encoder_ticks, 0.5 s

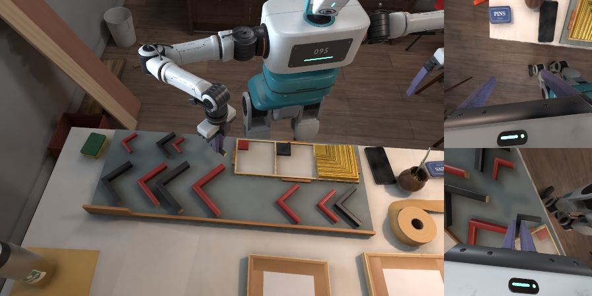R joints 85 88 -74 128 -84 99 2, 319 -376 86, 0 0 -100, -61 79 0, 12. L joints 140 82 -105 124 116 -115 46, 291 365 212, 0 0 -100, 0 -100 0, 128. Torso joints 370. Base. Camera 871 -448 975, -52 8 -85, 17 99 -1
3015,3055,1206,3504,1098,3170,2073,12,3639,2986,858,3455,3369,741,2574,128,370,0,0,2048

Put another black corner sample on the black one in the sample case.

3059,2806,1189,3482,1109,3198,1729,9,3632,2988,865,3456,3368,741,2574,128,370,0,0,2048
